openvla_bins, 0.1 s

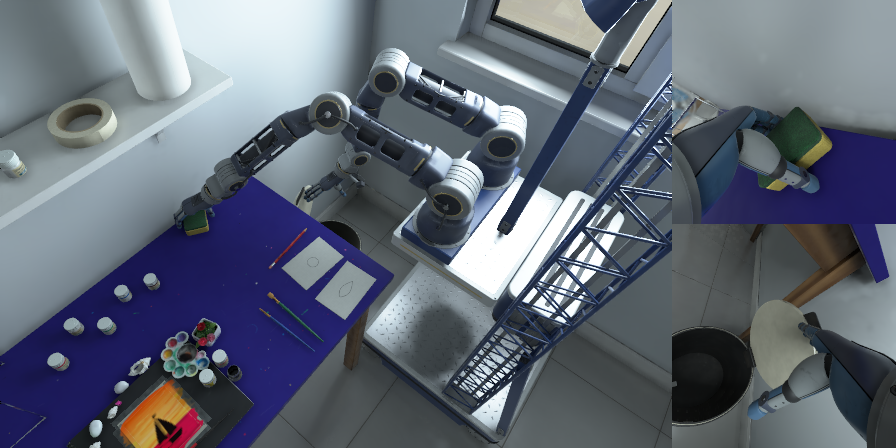R -20 -97 1562, 4 57 82, -97 21 -9, 81, tips 13 -11 103, 23 122 80, 4 129 86, -15 122 82. L -419 -21 1283, -18 54 82, 93 -17 32, 81, tips 13 8 104, 18 -86 105, 3 -87 105, -10 -87 102. Camera 1796, 3 -59 -81

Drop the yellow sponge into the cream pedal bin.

141 124 129 128 130 130 255 128 128 128 128 129 128 128 128 128 128 128 128 128 128 128 128 128 128 188 128 125 128 128 131 128 128 130 128 128 129 128
